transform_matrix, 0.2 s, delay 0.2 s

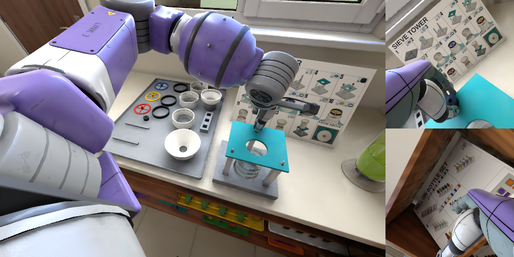R 264 -315 94, 98 21 0, 21 -98 0, 96, tips 15 -12 123, 21 106 124, 4 106 125, -13 107 122. L 519 182 167, -1 0 -100, -95 -31 1, 19, tips 16 -29 124, 24 -63 125, 6 -63 125, -10 -43 55. Base. Head 50 46. Camera 148 61 499, 45 53 -72, 76 -65 0
right matrix: 0.001 0.209 0.978 0.264 0.000 -0.978 0.209 -0.315 1.000 0.000 -0.001 0.094; gripper: 0.096; thumb: 0.015 -0.012 0.123; index: 0.021 0.106 0.124; middle: 0.004 0.106 0.125; ring: -0.013 0.107 0.122
left matrix: 0.311 -0.950 -0.008 0.519 -0.950 -0.311 -0.001 0.182 -0.001 0.008 -1.000 0.167; gripper: 0.019; thumb: 0.016 -0.029 0.124; index: 0.024 -0.063 0.125; middle: 0.006 -0.063 0.125; ring: -0.010 -0.043 0.055
base: 0.000 0.000 0.000
head: 0.869 0.809

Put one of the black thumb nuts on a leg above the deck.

right matrix: 0.001 0.209 0.978 0.264 0.000 -0.978 0.209 -0.315 1.000 0.000 -0.002 0.094
left matrix: -0.457 -0.890 -0.007 0.517 -0.890 0.457 0.005 0.182 -0.001 0.008 -1.000 0.165; gripper: 0.004; thumb: 0.016 -0.039 0.121; index: 0.023 -0.058 0.124; middle: 0.006 -0.059 0.123
